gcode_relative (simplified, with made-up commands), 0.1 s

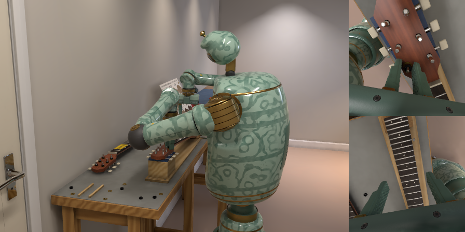R 339 -470 162, 0 0 -100, -100 1 0, 70. L 325 -51 124, 0 1 -100, 75 -66 -1, 20. Base. Camera -90 1447 606, 25 -94 -22, -97 -26 1

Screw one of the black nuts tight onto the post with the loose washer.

T2 G91 G1 X-0.2 Y-1.0 Z0.0 A0.1 B0.0 C11.3 S20.1
